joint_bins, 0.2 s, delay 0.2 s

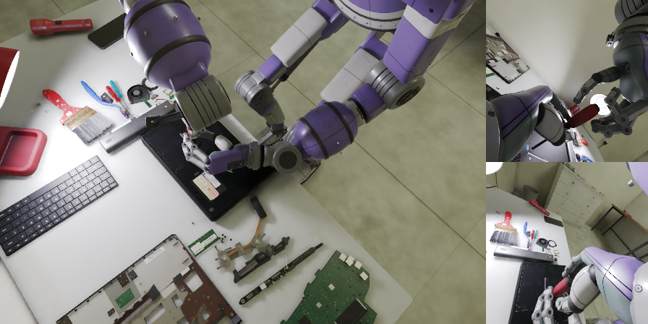R joints 113 4 -104 83 90 -107 -157, 432 -13 157, 2 2 -100, -51 -86 -3, 40, tips 15 19 124, 24 74 126, 7 74 126, -10 40 66. L joints 22 3 -11 85 124 -36 -42, 439 -14 106, 21 -98 -2, -98 -21 -5, 10, tips 16 -30 125, 21 -54 125, 4 -55 125, -10 -35 99. Torso joints 231. Base. Camera 655 340 788, -35 -30 -89, -76 65 8

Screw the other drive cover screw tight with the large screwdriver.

128 127 128 125 128 128 126 78 128 134 128 128 122 128 128 121 128 128 128 128 128 128 128 128 128 128 128 26 128 128 128 128 128 128 128 128 128 128 128 128 128 128 128 128
